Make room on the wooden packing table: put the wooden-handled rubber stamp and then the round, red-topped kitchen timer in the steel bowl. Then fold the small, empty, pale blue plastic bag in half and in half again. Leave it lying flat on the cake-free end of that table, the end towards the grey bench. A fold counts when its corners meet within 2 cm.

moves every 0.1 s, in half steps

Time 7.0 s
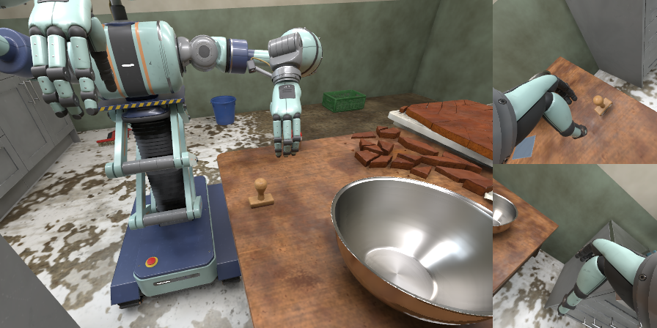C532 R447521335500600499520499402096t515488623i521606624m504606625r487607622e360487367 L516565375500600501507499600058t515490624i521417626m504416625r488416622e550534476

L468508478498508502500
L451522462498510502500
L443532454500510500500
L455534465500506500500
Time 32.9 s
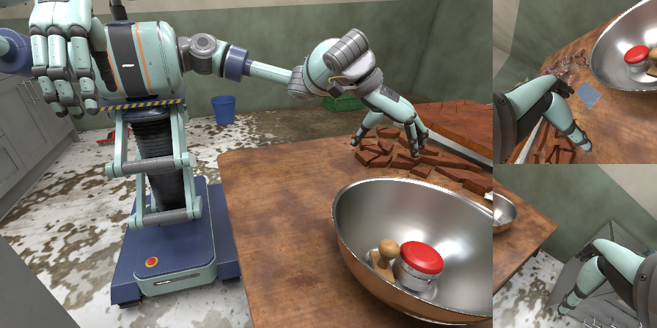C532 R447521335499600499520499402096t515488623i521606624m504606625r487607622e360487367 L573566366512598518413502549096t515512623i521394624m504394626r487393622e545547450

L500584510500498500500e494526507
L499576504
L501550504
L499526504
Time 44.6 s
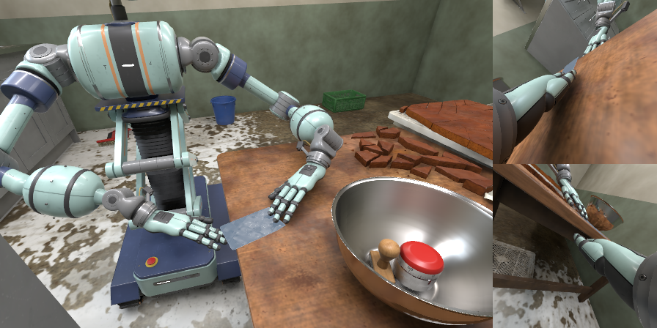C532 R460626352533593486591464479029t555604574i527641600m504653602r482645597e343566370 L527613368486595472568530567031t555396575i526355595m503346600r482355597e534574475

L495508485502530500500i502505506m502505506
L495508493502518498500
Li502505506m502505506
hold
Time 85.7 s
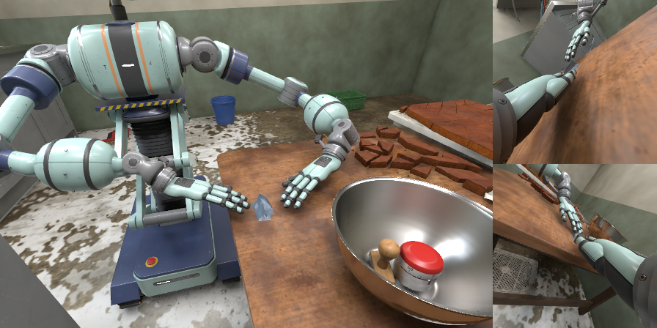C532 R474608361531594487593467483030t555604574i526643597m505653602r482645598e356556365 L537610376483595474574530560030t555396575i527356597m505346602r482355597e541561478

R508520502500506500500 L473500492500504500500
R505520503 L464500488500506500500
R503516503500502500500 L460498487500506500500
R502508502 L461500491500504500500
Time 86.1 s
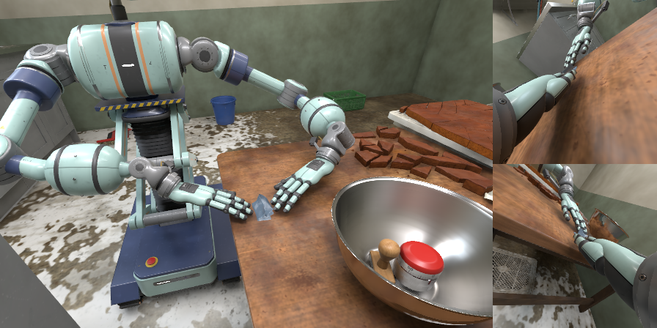C532 R476612361531594486592467481030t555604574i526643597m505653602r482645598e357560367 L530611373481595475576530558030t555396575i527356597m505346602r482355597e541563476

L466500494
L472502498e496510483
L478502499e498508483
L480500499
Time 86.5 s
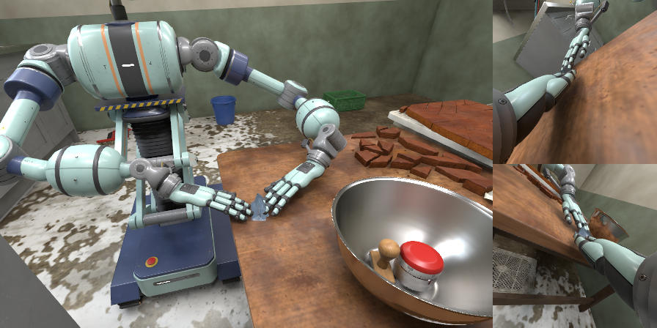C532 R476613361531594486592467480030t555604574i526643597m505653602r482645598e357560367 L524611371481595475576530557030t555396575i527356597m505346602r482355597e541564475

L482500500
L484498500
L484500500
hold
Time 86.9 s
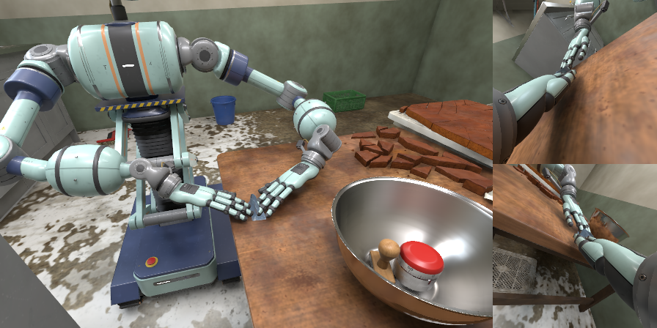C532 R476613361531594486592467480030t555604574i526643597m505653602r482645598e357560367 L520612371481595475576530557030t555396575i527356597m505346602r482355597e540564475

L498498502
hold
hold
R503500503 L499500504
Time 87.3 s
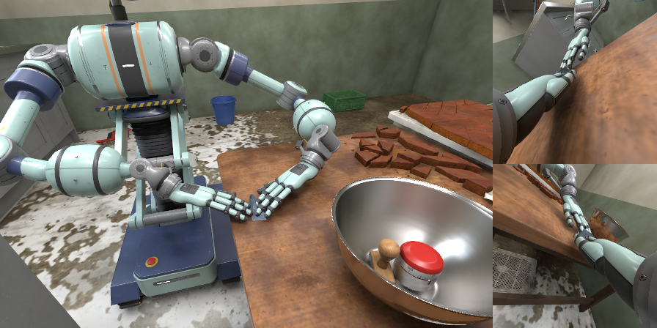C532 R476613361531594486592467480030t555604574i526643597m505653602r482645598e357560367 L519612370481595475576530557030t555396575i527356597m505346602r482355597e540565475

R505500503 L497502503
R505500503
hold
R501498504i501501499m500501499
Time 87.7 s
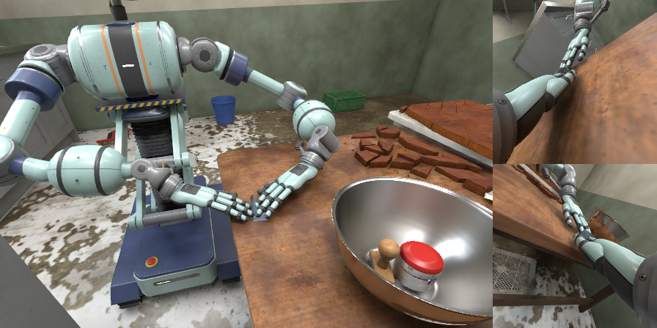C532 R477613361531594486592467480029t555604574i526643597m504653603r482645598e358561367 L519612370481595475576530558029t555396575i525357597m504347602r482355597e540565475

Ri502501499 Li502500500
Rm500501498
hold
Ri502501499 Li503499499
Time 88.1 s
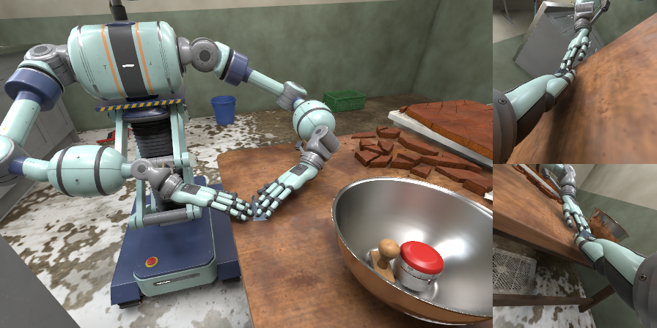C532 R477613361531594486592467480029t555604574i526643597m505653602r482645598e358561367 L519612370481595475576530558029t555396575i526357597m504347602r482355597e540565475

hold
Lm502499500
hold
Rm499501499
hold
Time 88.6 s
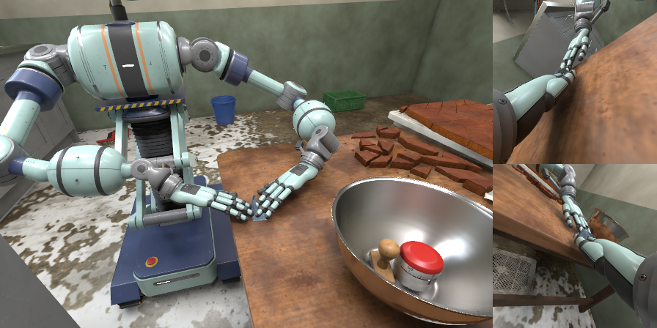C532 R477613361531594486592467480030t555604574i527643597m504653602r482645598e358561367 L519612370481595475576530558030t555396575i526357597m504346602r482355597e540565475

Li503499499m501500499
hold
Ri502501498 Lm501499498
Li503498497
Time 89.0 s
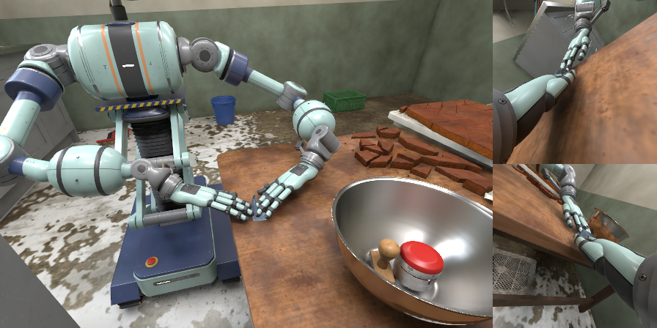C532 R477613361531594486592467480030t555604574i527643597m504653601r482645598e358561367 L519612370481595475576530558030t555396575i527357597m505347602r482355597e540565475

Rm500501500 Li503498496
Li503498495
L499502504i503498495
Ri501501500m500501498 L499506506i503498495m501500500
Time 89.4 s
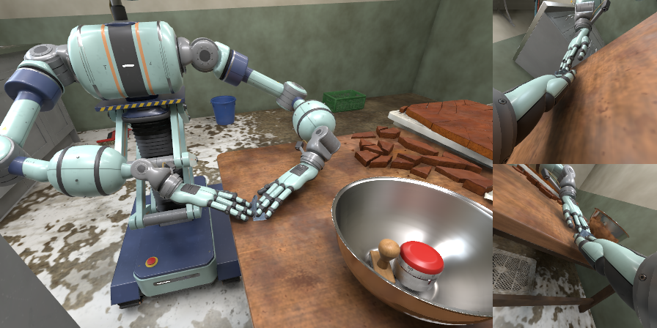C532 R477613361531594486592467480030t555604574i528644596m504653602r482645598e358561367 L520612370481595475576530558030t555396575i527356597m505346601r482355597e540565475

Rm500501499 Li503498495
Ri500500501m500501498 Li503497494
R499494504i500500499m500501498 L499502504i503496492
R500488502i500502498m500502497 Li503495491
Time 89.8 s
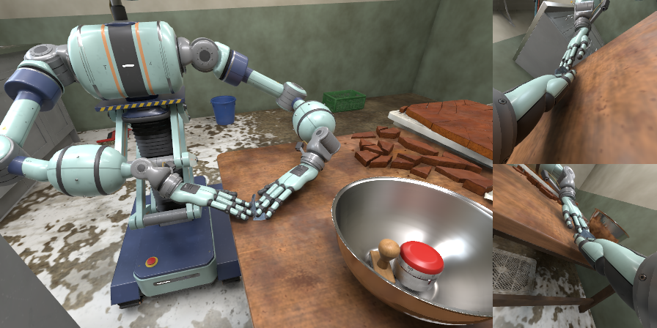C532 R477612361531594486592467480029t555604574i527643598m504652604r482645598e358561367 L520613370481595475576531558031t555396575i528354595m505345600r482355597e540565475

R503484503m500501498 L499502504500502498500i503495491m500501502
R509484504i500502497m500499500 Li502496491
R515486506i500503496 Li503496491m499502503
R517490506m501505494 Li504497492m499503503
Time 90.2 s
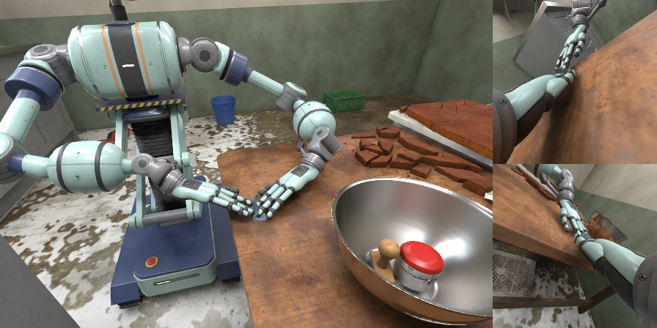C532 R478610361531594486592467480026t555604574i526642599m503647609r482645598e359559366 L520613370481595475576531558033t555396575i525352591m505345600r482355597e540565475

R519494508i501504494m501507491 L495500505i505497491m499503503
R520496511m501508489 Li507497492m500504504
R517504508i503504494m501502495 Li508499496
R511510507i504505492m501502495 Li510497496
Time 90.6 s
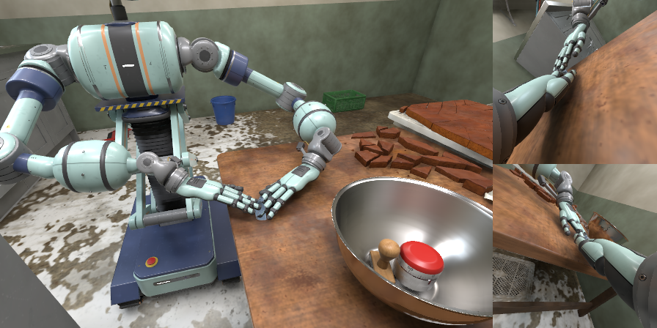C532 R481609362532594486592465480029t555604574i525642599m504653602r482645598e362559367 L521613370480595475575531558031t555396575i522355592m505345600r482355597e540566475

R505510505i504505492m501502495 Li511497497m500504505
Ri504505490m500502497 Li512496497
Ri505505490m500498503 Li513495493m499505506
Ri505505489m499498504 Li512497496
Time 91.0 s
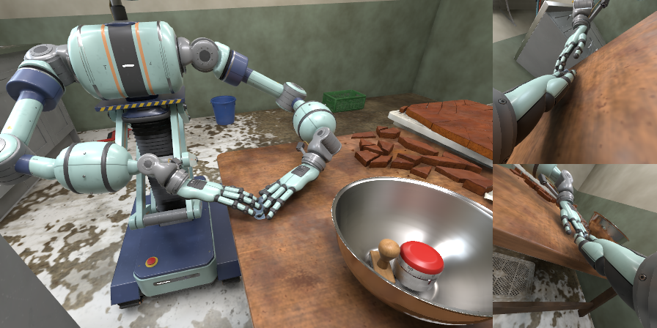C532 R481610362532594486592465480032t555604574i527646591m505654600r482645598e362560367 L520613370480595475575531558031t555396575i527354593m506345601r482355597e540566475

Ri504502494 Li511499498
Ri503501498 Li508498498m498505506
R501504504i501500501 Li503499500
Ri499499503m502498503 Li500501502m500505505
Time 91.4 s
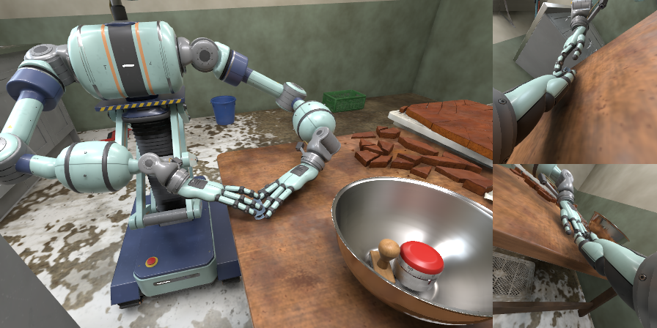C532 R482610362532594486592466480033t555604574i530649587m503655600r482645598e362560367 L520613370480595474576531557032t555396575i535352591m503346602r482355597e540566475

Ri497497507 L497502503i497503504
Ri497497507 Li495503504m501505504
Ri498497505 Li494501502m502504504
Ri499497504m503497504 Li494500500m503504504
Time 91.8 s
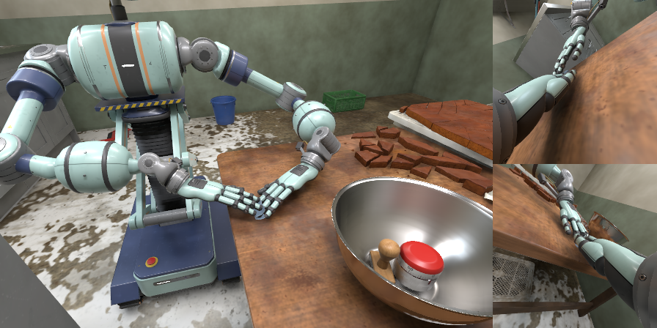C532 R481610362532594485592465480031t555604574i527645594m503655600r482645598e362560367 L520612370480595474576531557029t555396575i530356597m502348603r482355597e540566475

Li495500499m504503503
Ri500499502m504496504 Li496500499
Li498500498m505503503
Li499500498
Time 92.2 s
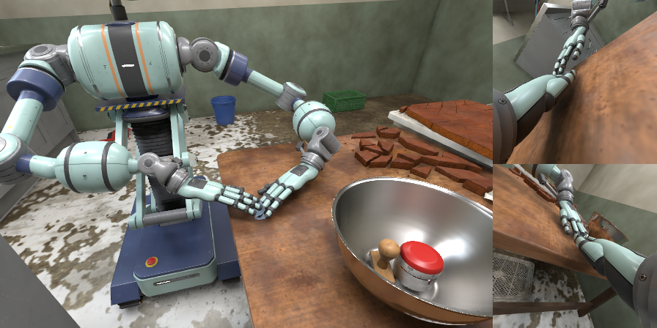C532 R482610361532594485592465480031t555604574i527644597m503654601r482645598e362560367 L520612370480595474576532557029t555396575i526357597m502348603r482355597e540566475

Rm504496504 Li500500498m505502503
Li500500497m505502503
R497498505m504496505 Li500499496m505502502
R495492505m503496505 Li501498494m505502502
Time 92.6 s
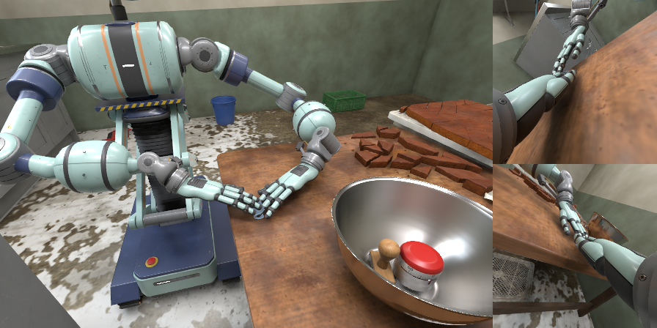C532 R481609361532594486592465480030t555604574i526644596m505652603r482645598e362560367 L520613370480595474576531557030t555396575i525357596m506346602r482355597e540566475

R493488503
R491484502 Li501499497
R485480501i501499501m500500499 Li501499499m501504504
R478478499m498502497 Li500501503m500504505
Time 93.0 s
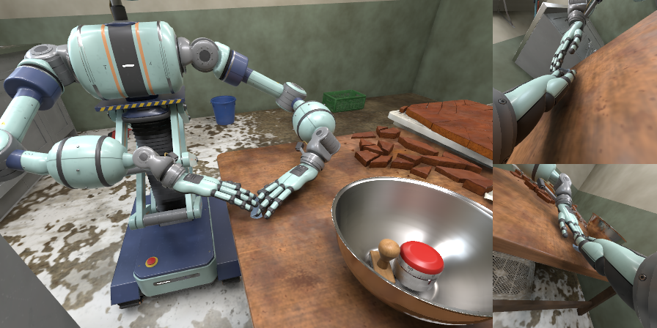C532 R479605361531594486592467480028t555604574i527643597m507650605r482645598e361557365 L519613370481595475576531557031t555396575i527355592m507346601r482355597e540566475

R468484495m498503496 Li500501504m499504505
R466492496 Li500502504
R478498497 Li500502504m499505505
R492500500m499501500 Li500501502m499505505
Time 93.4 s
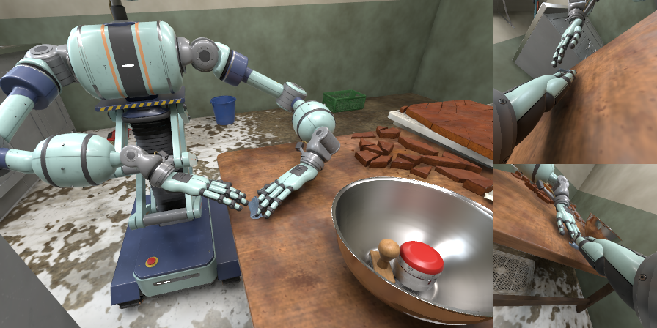C532 R473604360531594486592467480029t555604574i527643597m505653602r482645598e355555364 L519612370481595474576531557030t555396575i527356596m506346602r482355597e540566475

Lm498505505
hold
L501500504
L502496502m498504505
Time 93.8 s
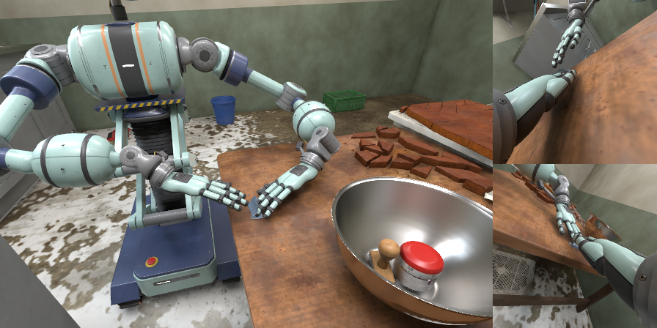C532 R473604360531594486592467480030t555604574i527643597m504654602r482645598e355554364 L519612370481595475576531557029t555396575i526356597m505347602r482355597e540565475

L503490503
L509488504
L515488507m499502502
L521490509
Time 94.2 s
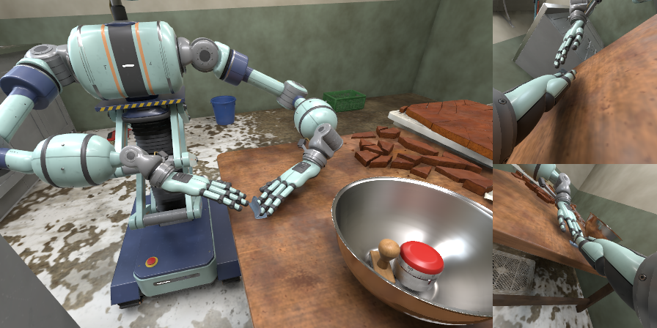C532 R473604360531594486592467480030t555604574i527643597m504654602r482645598e355554364 L522610371481595475577530557028t555396575i526357597m503350606r482355597e541564475

L524492510m501497497
L529496509m501497496
L535496510m501497497
L542494514m500499498
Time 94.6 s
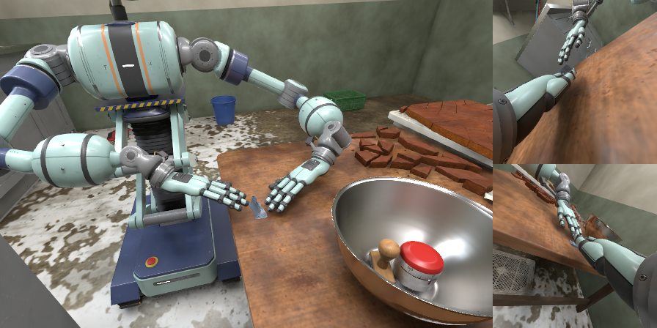C532 R473604360531594486592467480030t555604574i527643597m504654602r482645598e355554364 L528610372481595475577530557030t555396575i526357597m504347602r482355597e541563475

L544494514
L540498513
L533496510
L519496506
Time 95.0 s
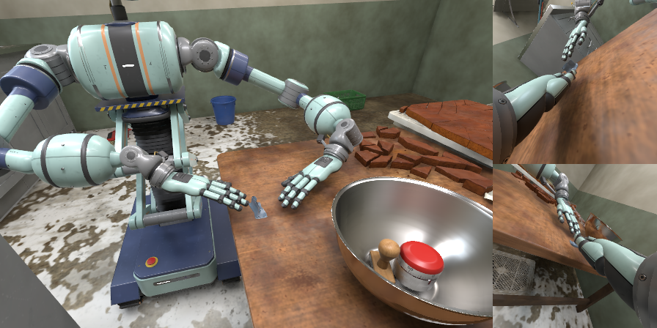C532 R473604360531594486592467480030t555604574i527643597m504654602r482645598e355554364 L536609374481595475576530557029t555396575i526357597m504347602r482355597e541562475

hold
hold
R500496502
R505484495
R513472487
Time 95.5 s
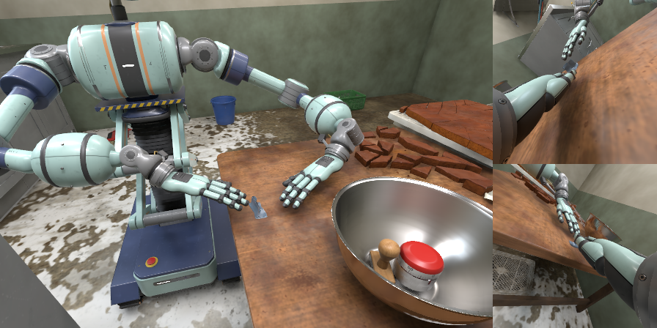C532 R474603359531594486592467480030t555604574i527643597m504654602r482645598e355553364 L537609374481595475577530557029t555396575i526357597m504347602r482355597e542562475

R529466480
R543466473
R560476471
R573486469
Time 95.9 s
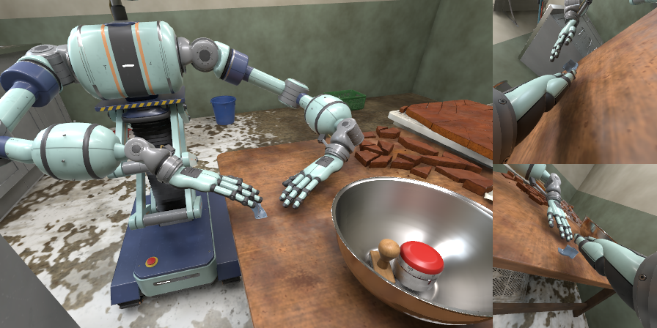C532 R483597353530594486592467480030t555604574i527643597m504654602r482645598e364546362 L537609374481595475577530557029t555396575i526357597m504347602r482355597e542562475

R579492471
R576492472e586486520
R558492480e569504522
R538494488e547510519
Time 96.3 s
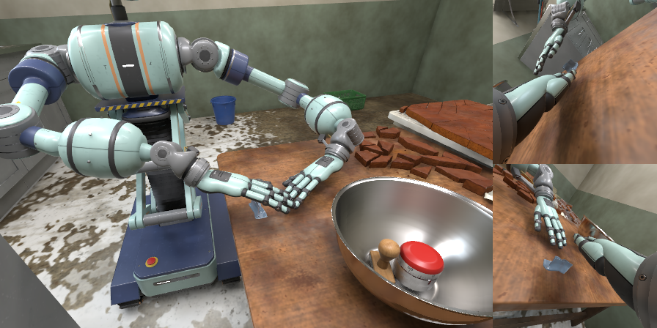C532 R498595347530594486593468480030t555604574i527643597m504654602r482645598e380543366 L537609374481595475577530557029t555396575i526357597m504347602r482355597e542562475

R517498496
hold
hold
hold
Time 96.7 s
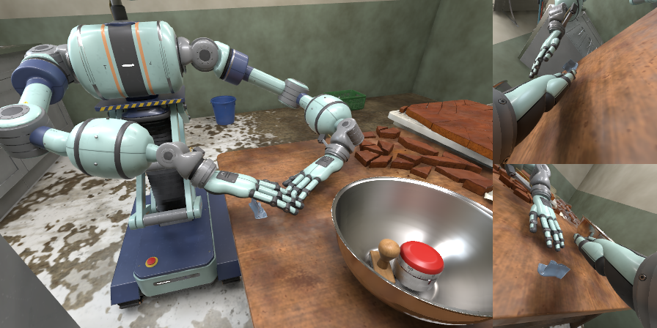C532 R501595346531594486592467480030t555604574i527643597m504654602r482645598e383543367 L537609374481595475577530557029t555396575i526357597m504347602r482355597e541562475

hold
R486504515
R472510531
R456516547
